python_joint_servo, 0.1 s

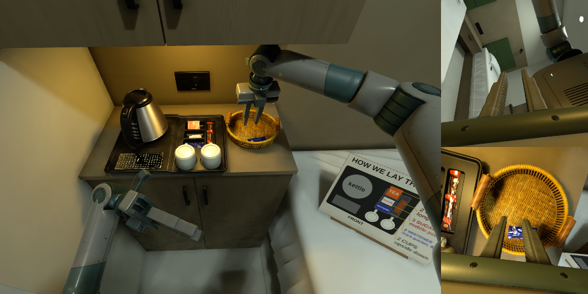R joints 81 27 -81 86 -107 87 52, 724 -136 968, 20 2 -98, 10 -100 0, 30. L joints 2 15 -6 118 118 -98 19, 310 52 997, -44 -89 11, -9 17 98, 28. Torso joints 742. Base. Head -2 47. Camera 135 -3 1467, 68 -2 -73, -4 -100 0
right.servo_j([1.421, 0.480, -1.419, 1.506, -1.876, 1.516, 0.910])
right.gripper.move(0.030)
left.servo_j([0.028, 0.260, -0.103, 2.066, 2.068, -1.715, 0.340])
left.gripper.move(0.028)
torso.move(0.742)
base.move(0.000, 0.000, 0.000)
head.move(-0.036, 0.822)

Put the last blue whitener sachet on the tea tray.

right.servo_j([1.404, 0.500, -1.420, 1.445, -1.777, 1.571, 0.811])
